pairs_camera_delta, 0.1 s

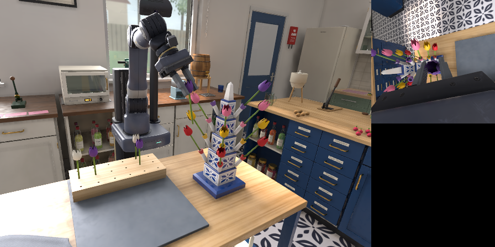R 14 -109 699, 51 85 7, -72 48 -51, 29. Base. Camera 553, 5 -94 -34

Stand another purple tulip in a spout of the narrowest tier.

position x=+51 y=-28 z=-18 rotation rx=+2.7 ry=+0.4 rz=-2.3 grip=-1 | base forward=+0 left=+0 turn_left=+0.0
